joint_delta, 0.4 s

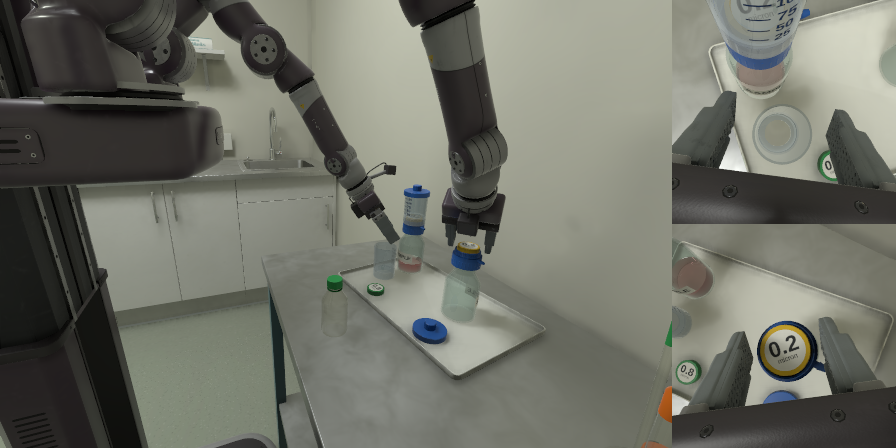R joints 4 58 26 72 95 23 48, 598 -138 175, 43 36 -83, 63 -77 -1, 58. L joints -11 35 92 23 141 8 32, 539 73 128, 55 -20 -81, -33 -94 0, 78. Torso joints 900. Base. Camera 144 -584 406, 33 88 -33, 94 -35 1

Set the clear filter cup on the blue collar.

R506459521527512503481500 L496521520459515499489500 B500500500
